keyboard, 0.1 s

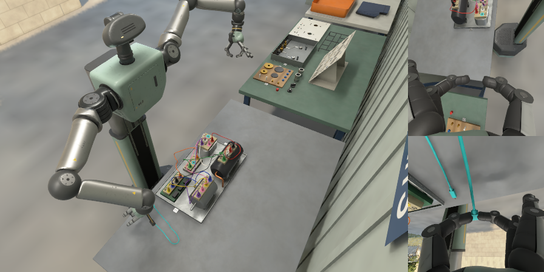R -348 1180 574, -30 88 37, -74 3 -67, 7, tips 0 -15 128, 23 89 140, 0 10 130, -23 79 144. L 153 882 1403, -10 82 -56, -84 23 49, 21, tips 0 20 129, 23 -103 129, 0 -18 131, -23 -103 129. Base. Camera 1247, -3 75 66, 100 4 0

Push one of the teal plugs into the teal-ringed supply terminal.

R> d4 r21 s3 i2 e4 l2 x7 index 0 -2 0
